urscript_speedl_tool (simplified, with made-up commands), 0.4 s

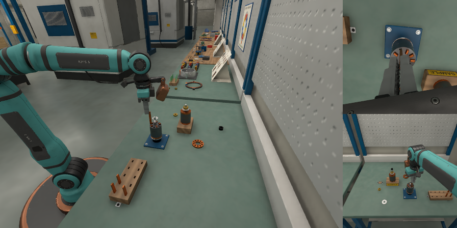R -127 363 625, 0 100 0, -9 0 100, 4. Camera 555, -2 52 85, 100 3 0

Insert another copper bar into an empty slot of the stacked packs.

speedl(in_tool([-0.002, -0.002, 0.017, 0.00, -0.02, 0.00]), a=5)
rq_move(255)
